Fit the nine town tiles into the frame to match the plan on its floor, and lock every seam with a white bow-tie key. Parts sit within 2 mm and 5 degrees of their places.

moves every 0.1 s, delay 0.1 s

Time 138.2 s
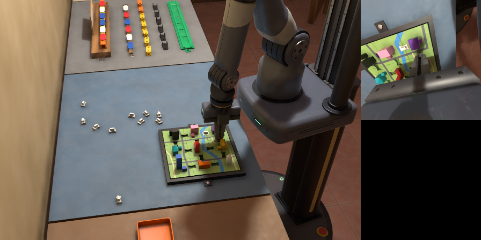C540 R527723492500600500599500517004e535580497

R500500501
hold
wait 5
R501499501
hold
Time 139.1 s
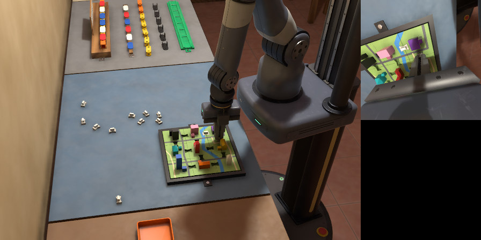C540 R527723492500600500599500517004e534581497

R501499501
R501501500
R501501500
R501501501
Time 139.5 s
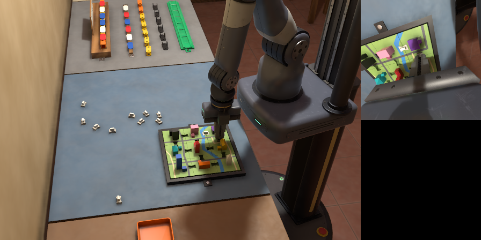C540 R528723492500600500599500517004e534581497

R500500501
R499500501
hold
R499500500
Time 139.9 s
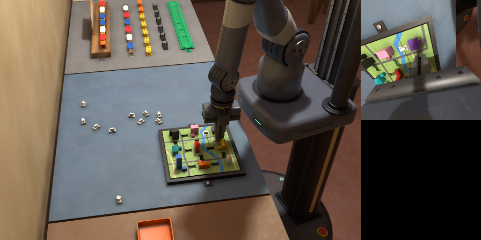C540 R528724492500600500599500517004e534581497

R500501500
R501501501
R501502501
R500504501
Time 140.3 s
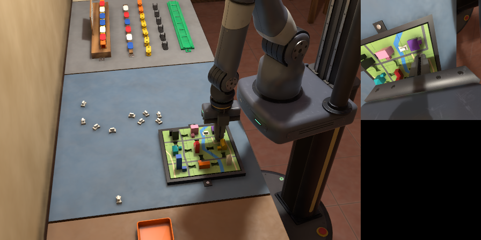C540 R528724492500600500599500517004e534581496

hold
hold
R501500501
hold
R500500500500500500510
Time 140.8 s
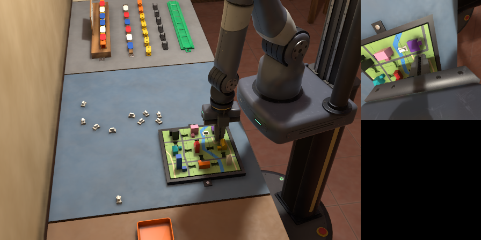C540 R528725492500600500599500517004e532582496

hold
hold
hold
R501499501
R501491501
